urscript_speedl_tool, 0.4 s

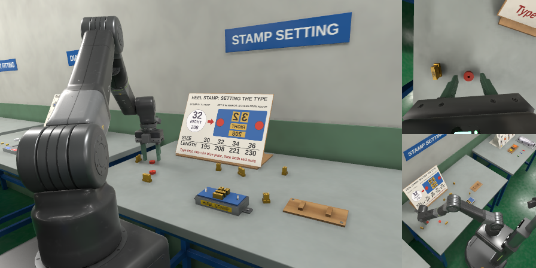R -230 365 1081, 0 100 0, 98 0 -22, 51. Base. Camera 392, -1 24 97, 100 5 0

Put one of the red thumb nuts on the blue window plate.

speedl(in_tool([0.001, 0.001, 0.026, 0.00, 0.00, 0.00]), a=5)
rq_move(137)
set_base([0.000, 0.000, 0.000])
